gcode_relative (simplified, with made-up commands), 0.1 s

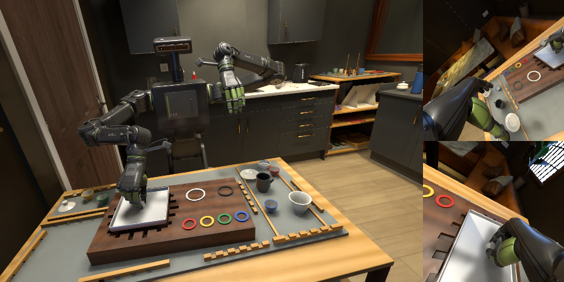R 606 -186 99, 0 0 -100, 95 -31 0, 3, tips 16 34 124, 16 59 125, 7 45 63, -10 43 56, -22 42 51. L 422 166 335, 0 0 -100, -100 0 0, 96, tips 15 12 123, 21 -106 124, 4 -106 125, -13 -107 122, -28 -104 102. Base. Camera 1195 -33 536, -91 15 -39, 19 98 -7

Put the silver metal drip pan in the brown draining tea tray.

T1 G91 G1 X0.0 Y0.0 Z-0.8 A0.2 B-0.5 C-0.3 S0.0
